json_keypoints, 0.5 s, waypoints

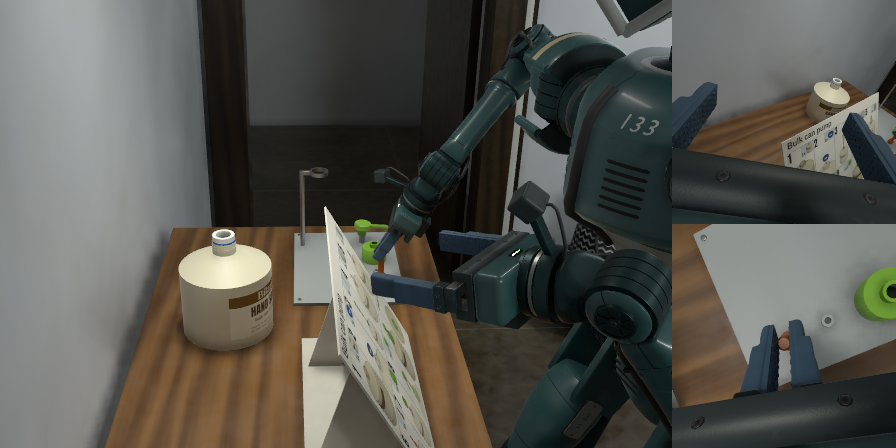R 263 -479 75, 46 -20 -87, -40 -92 0, 11. L 440 195 437, 60 -78 -19, -80 -60 -2, 110. Base. Camera 694 850 821, -22 -87 -44, -97 24 1
{"right": {"points": [208.2, -454.6, 178.6, 269.4, -464.5, 74.7, 257.0, -492.8, 74.7]}, "left": {"points": [368.9, 288.4, 459.7, 388.5, 155.5, 435.5, 492.1, 233.9, 438.0]}, "base": [0.0, 0.0, 0.000]}

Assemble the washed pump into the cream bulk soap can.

{"right": {"points": [365.5, -440.5, 298.2, 426.7, -450.0, 194.5, 416.7, -475.5, 194.6]}, "left": {"points": [368.7, 288.7, 459.7, 388.3, 155.8, 435.6, 492.0, 234.2, 438.0]}}
